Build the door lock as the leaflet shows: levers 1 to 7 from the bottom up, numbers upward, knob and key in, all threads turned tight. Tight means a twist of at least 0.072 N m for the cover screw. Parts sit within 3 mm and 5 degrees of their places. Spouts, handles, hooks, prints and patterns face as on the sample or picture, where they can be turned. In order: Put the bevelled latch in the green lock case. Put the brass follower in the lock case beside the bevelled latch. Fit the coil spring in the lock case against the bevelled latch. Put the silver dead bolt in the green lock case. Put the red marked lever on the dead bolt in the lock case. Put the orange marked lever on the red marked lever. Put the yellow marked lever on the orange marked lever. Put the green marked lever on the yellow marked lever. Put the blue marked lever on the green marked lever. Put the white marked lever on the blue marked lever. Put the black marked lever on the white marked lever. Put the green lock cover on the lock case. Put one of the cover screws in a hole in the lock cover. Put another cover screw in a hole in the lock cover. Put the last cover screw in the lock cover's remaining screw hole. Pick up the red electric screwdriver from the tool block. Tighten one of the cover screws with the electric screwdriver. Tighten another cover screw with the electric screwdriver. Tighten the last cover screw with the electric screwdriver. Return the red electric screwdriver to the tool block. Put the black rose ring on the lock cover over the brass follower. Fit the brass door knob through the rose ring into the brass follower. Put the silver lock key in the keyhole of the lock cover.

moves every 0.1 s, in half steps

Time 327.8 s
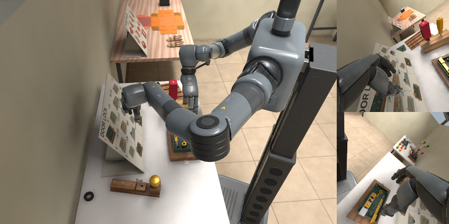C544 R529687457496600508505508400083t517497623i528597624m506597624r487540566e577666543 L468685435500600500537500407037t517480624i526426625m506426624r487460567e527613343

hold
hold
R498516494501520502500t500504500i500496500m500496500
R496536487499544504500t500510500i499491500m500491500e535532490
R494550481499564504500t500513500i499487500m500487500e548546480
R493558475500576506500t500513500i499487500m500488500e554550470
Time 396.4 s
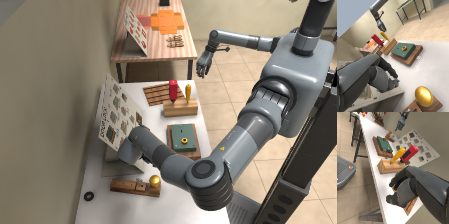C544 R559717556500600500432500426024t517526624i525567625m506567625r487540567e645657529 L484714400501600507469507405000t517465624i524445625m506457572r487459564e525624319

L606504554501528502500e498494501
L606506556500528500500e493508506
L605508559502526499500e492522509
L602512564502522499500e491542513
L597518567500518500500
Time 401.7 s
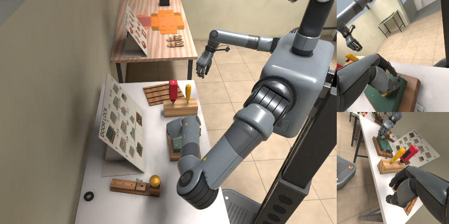C544 R559717556500600500432500426024t517526624i525567625m506567625r487540567e645657530 L534732437505600506440508420005t517469624i525438625m506457575r487459566e523655334

hold
hold
hold
L500476500
L500454500
L500452500
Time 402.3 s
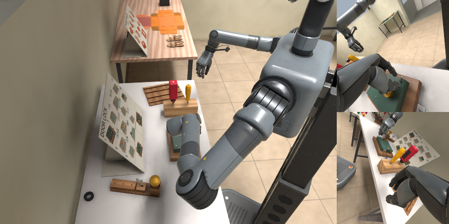C544 R559717556500600500432500426024t517526624i525567625m506567625r487540567e645657530 L534727437505600506441508420005t517469624i525438625m506457575r487459566e522653333

L500464500
L500480500
L500494500
hold
hold
Lt500501500i500498500
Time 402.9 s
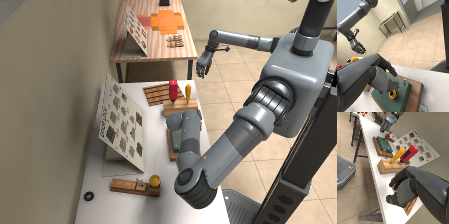C544 R559717556500600500432500426024t517526624i525567625m506567625r487540567e645657530 L534722437505600506440508420005t517469624i525438625m506457575r487459566e521651332

Lt499510502i501487502
Lt500526502i503472502
Lt500534500i503464499
Lt501534496i503470496
hold
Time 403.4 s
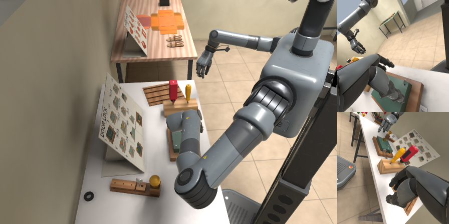C544 R559717556500600500432500426024t517526624i525567625m506567625r487540567e645657530 L534722437505600506440508420062t517506624i529398625m506457575r487459566e521651332

Lt500511497
hold
hold
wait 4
R523500514 L492486523498496501500t500495501i500503501
R546500530 L483474549496494501500t500487502i499511502
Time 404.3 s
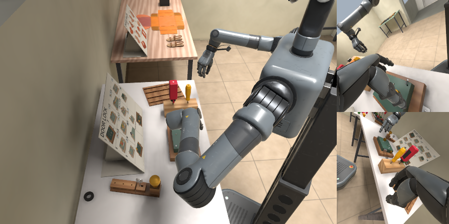C544 R562717558500600500432500426024t517526624i525567625m506567625r487540567e646657530 L532720441505600505442507419067t517510623i529396624m506457575r487459566e520652334

R567502545 L474472574495490504500t500484500i499516500
R583502555 L468472597493486504500t500486495i499513498
R589502561 L463470607493478504500t500488489i499510492
R591502563 L462476592495468504500t500488485i499510486
R593500560 L488502522500462500500t500489489i499511487
